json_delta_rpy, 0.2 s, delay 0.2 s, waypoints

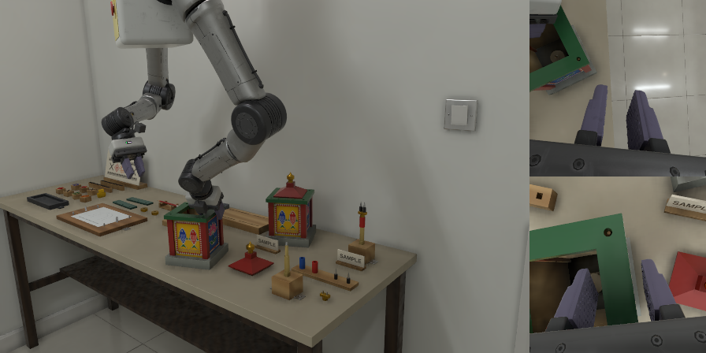R 140 6 157, 35 47 -81, 80 -60 0, 48. L -72 65 293, 19 -56 -81, -95 -32 0, 24. Base. Camera -146 -1347 610, 31 92 -24, 94 -33 -3

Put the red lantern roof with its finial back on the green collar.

{"right": {"position": {"x": 0.0, "y": 0.0, "z": 3.5}}, "left": {"position": {"x": -0.2, "y": 0.2, "z": 0.1}, "rotation": {"roll": 0.1, "pitch": 0.1, "yaw": 0.6}}, "base": {"forward": 0.0, "left": -0.1, "turn_left": 0.0}}
